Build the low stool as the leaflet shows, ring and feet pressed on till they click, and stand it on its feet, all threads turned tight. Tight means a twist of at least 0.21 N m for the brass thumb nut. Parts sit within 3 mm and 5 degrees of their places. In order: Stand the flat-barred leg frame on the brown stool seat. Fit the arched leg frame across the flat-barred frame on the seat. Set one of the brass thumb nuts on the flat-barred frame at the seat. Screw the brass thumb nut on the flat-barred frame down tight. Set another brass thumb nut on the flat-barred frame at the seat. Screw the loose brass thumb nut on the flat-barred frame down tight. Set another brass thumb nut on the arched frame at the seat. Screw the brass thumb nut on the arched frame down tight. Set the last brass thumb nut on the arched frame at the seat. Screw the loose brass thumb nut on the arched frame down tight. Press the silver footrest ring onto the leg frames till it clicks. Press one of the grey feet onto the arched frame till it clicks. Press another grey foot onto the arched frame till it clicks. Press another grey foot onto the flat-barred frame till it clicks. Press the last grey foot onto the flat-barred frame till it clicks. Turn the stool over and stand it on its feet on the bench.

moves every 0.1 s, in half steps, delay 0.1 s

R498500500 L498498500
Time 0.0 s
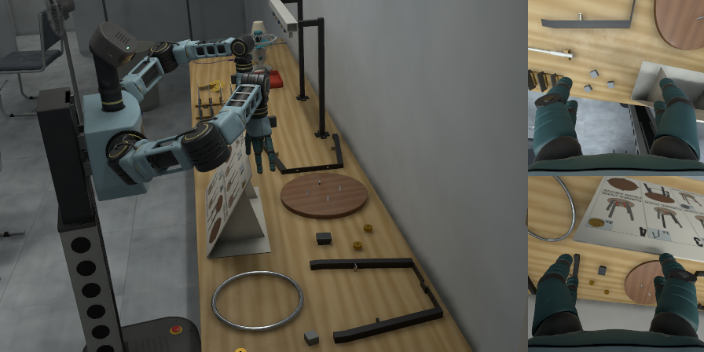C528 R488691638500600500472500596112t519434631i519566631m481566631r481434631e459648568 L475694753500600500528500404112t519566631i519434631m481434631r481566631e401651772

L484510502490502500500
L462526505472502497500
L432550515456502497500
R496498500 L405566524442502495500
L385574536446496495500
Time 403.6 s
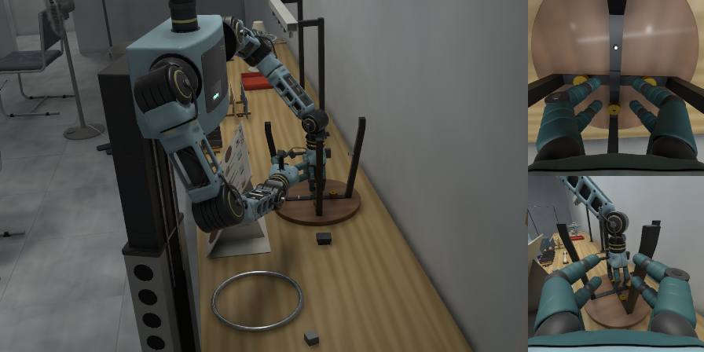C528 R514699647535500594594500465043t518470631i519530631m481530631r481470631e468668530 L532742693500600500497500600040t518528631i519472631m481472631r481528631e485632718

L497498499
hold
L497498499
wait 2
R498506474499498480500t501504500i500495500m500496500r500505500
R499516447497496462500
R499524420495494440500t500504500i500495500m500496500
R500528404493494427500t500504500i500495500m500496500r500505500
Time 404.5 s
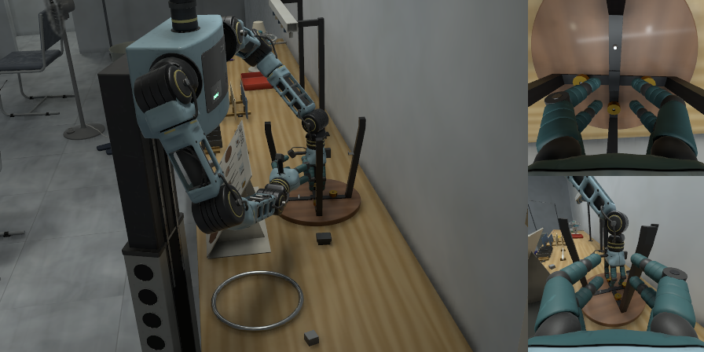C528 R514700644534498594594492466038t519473631i519527631m481528631r481473631e469668528 L532742693500600500497500600040t518528631i519472631m481472631r481528631e485632719

R498530396492494419500t500504500i500495500m500496500r500505500
R496528397490494416500t500504500m500496500
R495528400489494414500t500500501i500499500m500500501r500501500
R494526402487496415500t500508498i500488496m500488497r500512496
R494524407486496413500t500501500i500499500m500498500r500501500
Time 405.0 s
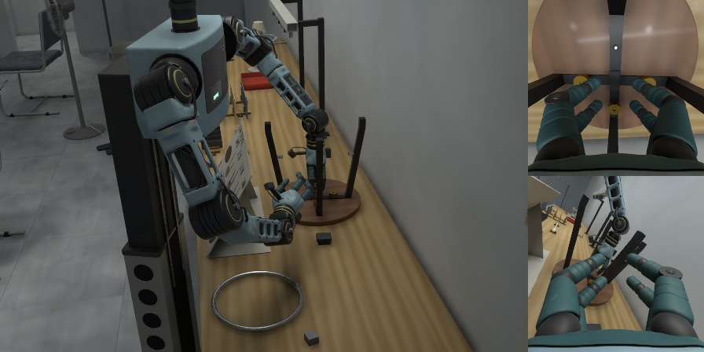C528 R514706623525487596574439473028t519478631i519522631m481524631r481479631e468666520 L532742693500600500497500600040t518528631i519472631m481472631r481528631e485632719

R494520410485496414500t500508498i500488497m500488497r500512497
R493518412483496415500t500497501i500505502m500503501r500495502
R492516415484496417500
R489516419482494418500
R490514420482494418500m500503501
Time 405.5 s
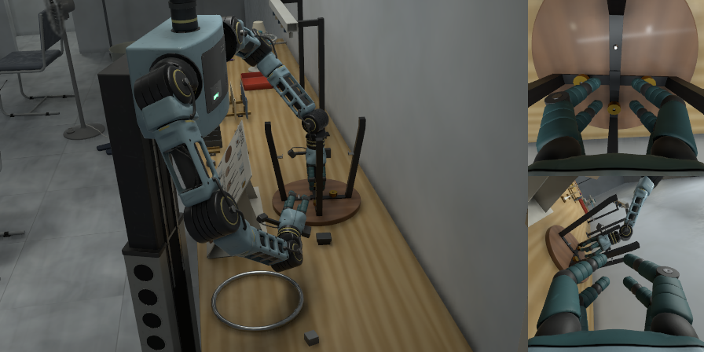C528 R512710607516486598533407482021t519481631i519517630m481518630r481483630e467663513 L532742693500600500497500600040t518528631i519472631m481472631r481528631e485632719

R489512423479492417500
R490512425479490417500
R488512426477488418500
R487512428477486418500
R488510430476486418500
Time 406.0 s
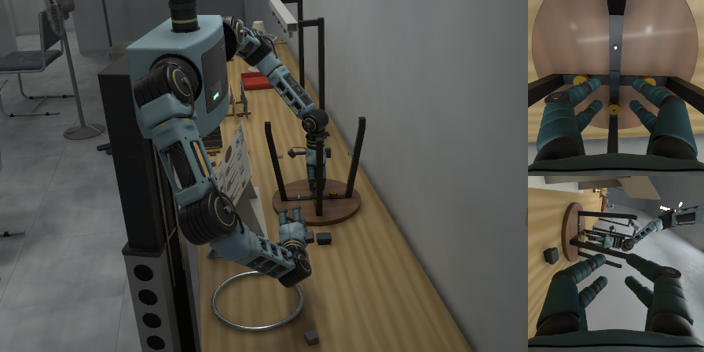C528 R510713590503496600471404497026t519479631i519521631m481521631r481479631e466660506 L532742693500600500497500600040t518528631i519472631m481472631r481528631e485632719

R488510430475484421500
R486510431473480422500
R487512433473478422500
R487512433471474423500
R485512434469472424500
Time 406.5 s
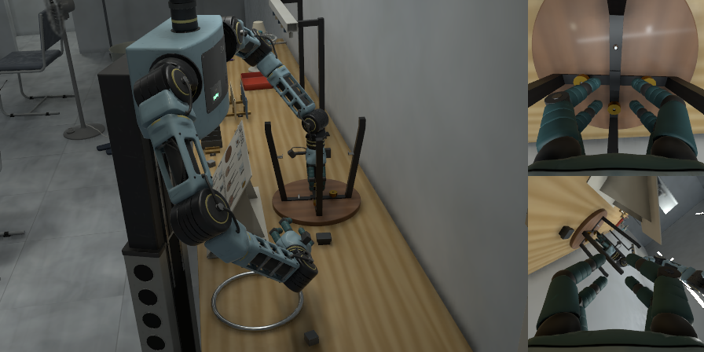C528 R508716577494516599425434506026t519479631i519521631m481521631r481479631e464654497 L532742693500600500497500600040t518528631i519472631m481472631r481528631e485632718

R485514434468468426500e496456460
R487516433469466428500
R487516433468462431500
R486518431467460432500
R485520429466458434500
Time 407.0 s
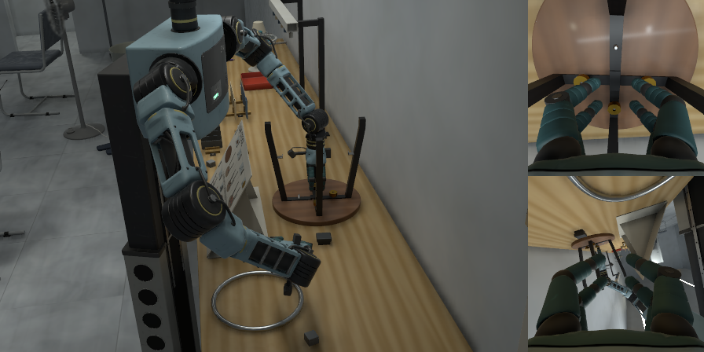C528 R505720563487542590402479495026t519479631i519521631m481521631r481479631e462646489 L532742693500600500497500600040t518528631i519472631m481472631r481528631e485632718

R485522429464456435500
R486526427461452439500
R485528425460450442500
R486532422460448446500
R487534419459446449500
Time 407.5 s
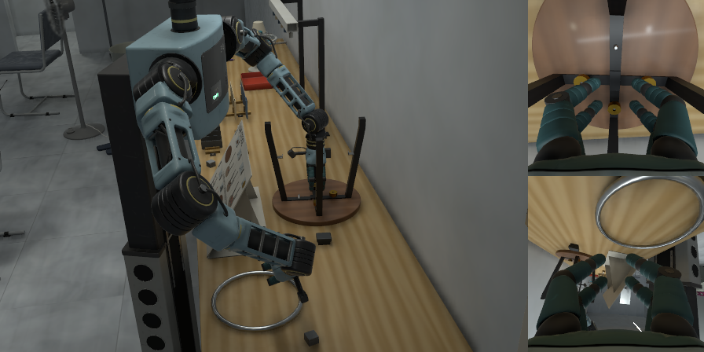C528 R503725550485566573406514468026t519479631i519521631m481521631r481479631e459638483 L532742693500600500497500600040t518528631i519472631m481472631r481528631e485632718

R486540418457444452500
R488542412453442454500
R486548409450442458500
R488552403449440460500
R488558399447440466500
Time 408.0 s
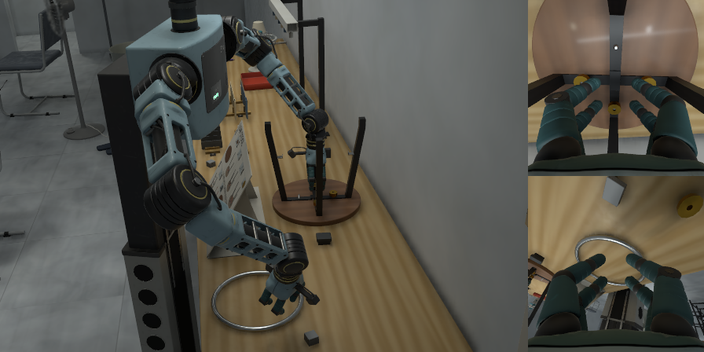C528 R500734530489591540437525426026t519479631i519521631m481521631r481479631e457633480 L532742693500600500497500600040t518528631i519472631m481472631r481528631e485632718

R490564393447442470500
R492564397450446475500
R493558408455454480500
R492540435467468487500
R496522464
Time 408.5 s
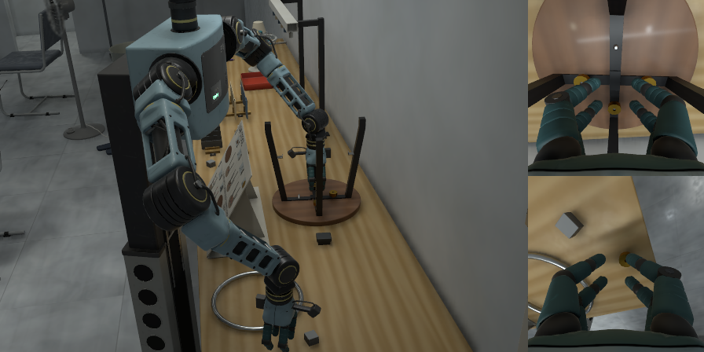C528 R499747510498600506473505404026t519479631i519521631m481521631r481479631e457634481 L532742693500600500497500600040t518528631i519472631m481472631r481528631e485632718

hold
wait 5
R496500502
hold
hold
R498500501
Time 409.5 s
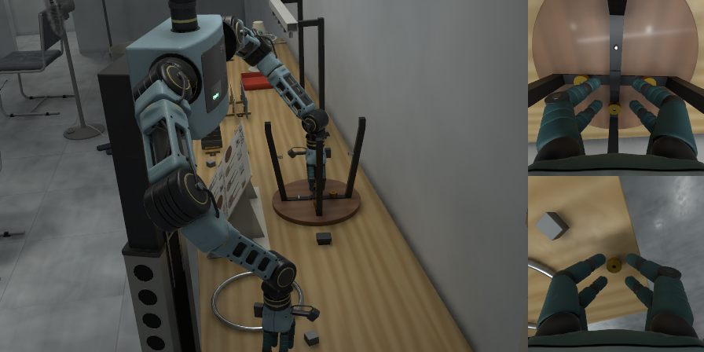C528 R499749507500600500478500402026t519479631i519521631m481521631r481479631e457635481 L532742693500600500497500600040t518528631i519472631m481472631r481528631e485632718

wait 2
R490516507
R482532513498500501500t500501500i500499500m500499500r500501500e512518512
R482546513t500503499i500494498m500494498r500506498
R488548508t500504500i500495500m500495500r500505500
R493534504t500504500i500495500r500505500
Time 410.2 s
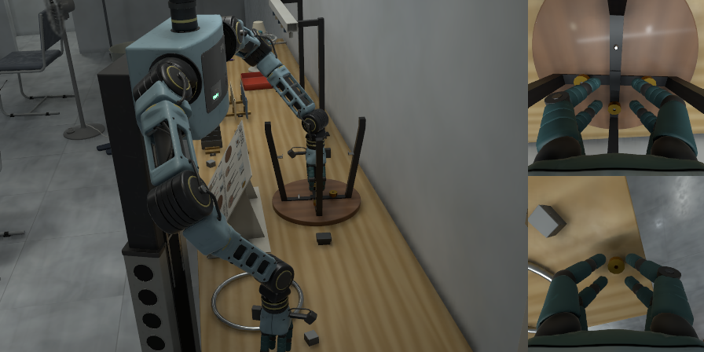C528 R497752508500600500478500403025t519479631i519521631m481521631r481480631e458637483 L532742693500600500497500600040t518528631i519472631m481472631r481528631e485632718

Rt500504501i500496501m500497501r500503501
R498506501t500504500i500496500m500496500r500504500
R497502499t500505500i500495500m500496500r500505500
Rt500505500i500495500m500495500r500505500
Rt500505500i500495500m500496500r500505500
